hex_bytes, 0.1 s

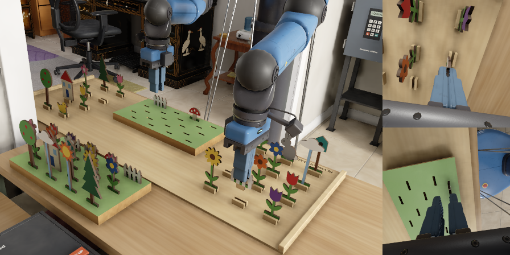R -81 424 1097, 0 100 0, 62 0 78, 13. L 130 440 672, 0 100 0, -62 0 -78, 3. Base. Camera 516, 2 45 89, 100 -5 0

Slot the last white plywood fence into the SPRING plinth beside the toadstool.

87F7607B5800800800D167627587B7800800800FFF800800800
